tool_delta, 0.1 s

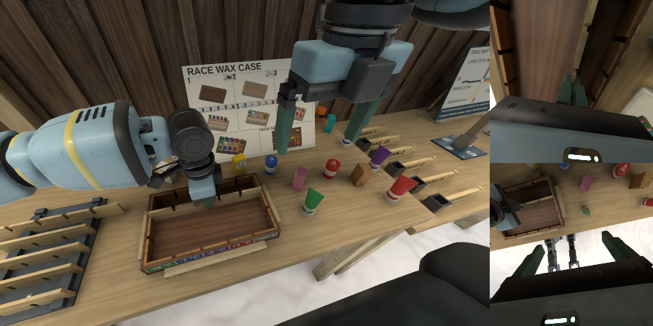R 111 160 214, 0 100 0, 96 0 27, 110. L -95 386 249, -1 100 0, -27 0 96, 5. Base. Head -16 45. Camera 425, 0 71 71, 100 0 0

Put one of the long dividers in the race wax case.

R500500499 L500500503500500500517 B500500500
